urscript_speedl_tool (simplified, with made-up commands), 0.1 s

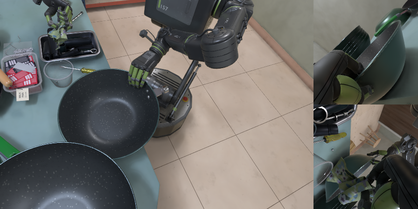R -280 556 649, 9 28 -96, 93 33 19, 0, tips 18 37 106, 19 51 108, 7 45 62, -10 43 56, -22 42 51. L 11 645 507, -23 85 -48, 58 51 63, 0, tips 16 -41 124, 22 -53 125, 3 -50 124, -12 -50 120, -27 -56 109. Camera 750, 13 83 54, 99 -16 0

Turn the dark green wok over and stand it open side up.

right: speedl(in_tool([0.000, 0.000, 0.000, 0.00, 0.00, 0.00]), a=5)
right: rq_move(254)
right: set_thumb([0.000, 0.000, 0.000])
right: set_index([0.000, 0.000, 0.000])
right: set_middle([0.000, 0.000, 0.000])
right: set_ring([0.000, 0.000, 0.000])
right: set_little([0.000, 0.000, 0.000])
left: speedl(in_tool([-0.090, 0.021, 0.043, 0.17, 0.24, 0.28]), a=5)
left: rq_move(255)
left: set_thumb([0.000, 0.000, 0.000])
left: set_index([0.000, 0.000, 0.000])
left: set_middle([0.000, 0.000, 0.000])
left: set_ring([0.000, 0.000, 0.000])
left: set_little([0.000, 0.000, 0.000])
